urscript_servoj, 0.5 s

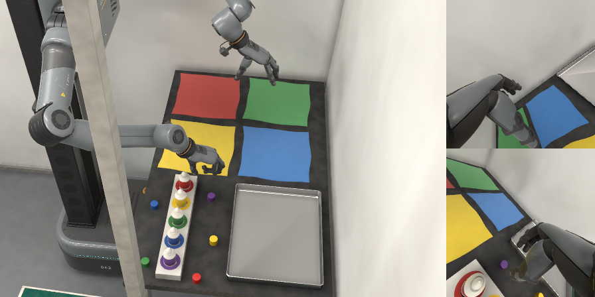R joints 0 77 -45 116 20 -29 52, 463 -311 143, 0 0 -100, 96 27 0, 44, tips 16 16 124, 26 77 124, 6 77 125, -13 40 66. L joints 79 29 -68 81 -132 77 -111, 602 -76 344, 0 0 -100, -100 0 0, 96, tips 17 13 122, 29 -106 123, 6 -107 125, -18 -107 121. Torso joints 842. Base. Camera 587 -1446 1492, -4 68 -74, 100 9 2
servoj([0.0041, 1.3405, -0.7822, 2.0266, 0.3528, -0.5107, 0.9011]) # right
rq_move(138) # right
set_thumb([0.016, 0.016, 0.124]) # right
set_index([0.026, 0.077, 0.124]) # right
set_middle([0.006, 0.077, 0.125]) # right
set_ring([-0.013, 0.040, 0.066]) # right
servoj([1.3719, 0.5034, -1.1790, 1.4059, -2.3013, 1.3476, -1.9375]) # left
rq_move(0) # left
set_thumb([0.017, 0.013, 0.122]) # left
set_index([0.029, -0.106, 0.123]) # left
set_middle([0.006, -0.107, 0.125]) # left
set_ring([-0.018, -0.107, 0.121]) # left
set_torso([0.842])
set_base([0.000, 0.000, 0.0000])

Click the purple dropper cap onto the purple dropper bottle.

servoj([0.1174, 1.1892, -0.9036, 1.7819, 0.4111, -0.3943, 0.7279]) # right
set_index([0.027, 0.077, 0.124]) # right
set_middle([0.006, 0.077, 0.124]) # right
set_ring([-0.013, 0.041, 0.066]) # right
set_base([0.000, 0.000, -0.0001])
